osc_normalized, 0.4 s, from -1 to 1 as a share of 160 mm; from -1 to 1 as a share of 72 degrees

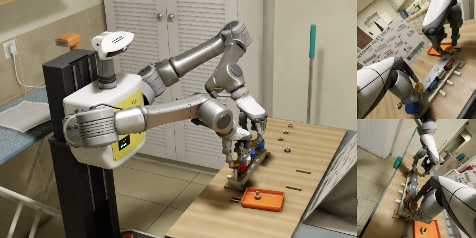R 598 -99 110, 0 1 -100, 25 97 1, 16, tips 15 28 134, 17 71 136, 7 48 67, -11 47 60. L 595 56 112, 3 0 -100, -94 33 -3, 15, tips 15 -29 134, 16 -72 135, 7 -48 70, -11 -46 63. Base. Camera 1183 -1477 954, -45 79 -42, 88 47 -6

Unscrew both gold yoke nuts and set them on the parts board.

[0.002, 0.000, 0.001, 0.001, -0.002, -0.477, 0.70, 0.000, 0.000, 0.000, -0.008, 0.014, -0.001, 0.000, -0.016, 0.058, 0.000, -0.016, 0.051, 0.002, 0.004, -0.003, 0.001, 0.006, -0.479, 0.69, 0.000, 0.000, 0.000, 0.000, 0.000, 0.000, -0.006, -0.006, 0.026, 0.001, 0.007, 0.033, 0.000, 0.000, 0.000]
